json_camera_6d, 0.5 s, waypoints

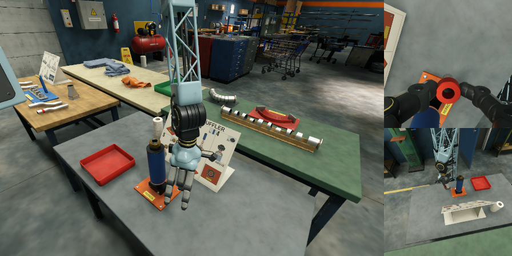R -24 196 672, -5 84 54, -29 50 -81, 27, tips 0 -25 175, 30 101 174, 0 24 178, -30 103 173. Base. Camera 702, 4 -84 -54
{"arm": {"position": [-0.024, 0.196, 0.672], "rotation": [0.955, 0.199, -0.218, -0.291, 0.504, -0.813], "gripper": 0.027, "thumb": [0.000, -0.025, 0.175], "index": [0.030, 0.101, 0.174], "middle": [0.000, 0.024, 0.178], "ring": [-0.030, 0.103, 0.173]}, "base": [0.000, 0.000, 0.000]}

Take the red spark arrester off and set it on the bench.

{"arm": {"position": [-0.019, 0.285, 0.721], "rotation": [0.880, 0.291, -0.376, -0.473, 0.463, -0.749], "gripper": 0.012, "thumb": [0.000, 0.002, 0.162], "index": [0.030, 0.096, 0.176], "middle": [0.000, -0.019, 0.155], "ring": [-0.030, 0.096, 0.175]}, "base": [0.000, 0.000, 0.000]}
